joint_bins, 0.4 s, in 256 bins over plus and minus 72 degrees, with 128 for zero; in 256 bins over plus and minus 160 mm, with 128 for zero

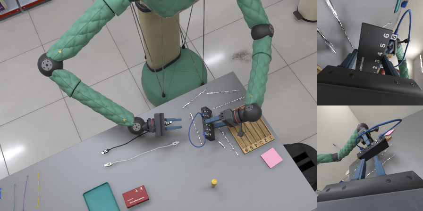R joints -5 73 -24 109 -5 35 -97, 632 -407 100, 52 85 -9, 77 -51 -39, 25. L joints 46 5 -56 74 -82 77 16, 719 -276 75, -46 -76 -47, -26 -39 88, 70. Torso joints 837. Camera 1144 -765 1692, -37 19 -91, 57 82 -6

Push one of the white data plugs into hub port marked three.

154 140 100 127 115 124 199 57 128 128 128 128 128 128 128 138 128
